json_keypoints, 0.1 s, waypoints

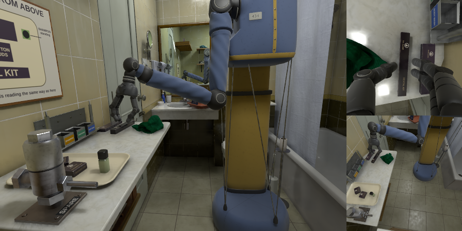R 475 -757 53, 19 -17 -97, -15 -98 14, 35, tips 0 -29 176, 15 28 178, -15 28 179. Base. Camera 1367 -398 254, -97 -12 -21, -11 99 -4
{"arm": {"points": [452.4, -735.9, 169.1, 479.5, -729.9, 49.2, 471.1, -783.3, 57.1], "thumb": [0.0, -29.0, 176.4], "index": [15.2, 28.0, 178.3], "middle": [-15.2, 28.3, 178.6]}, "base": [0.0, 0.0, 0.000]}

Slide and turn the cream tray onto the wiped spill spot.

{"arm": {"points": [456.8, -734.4, 169.7, 485.5, -726.9, 49.7, 477.3, -784.9, 58.8], "thumb": [0.0, -32.9, 176.4], "index": [15.2, 32.0, 177.3], "middle": [-15.2, 32.3, 177.6]}}
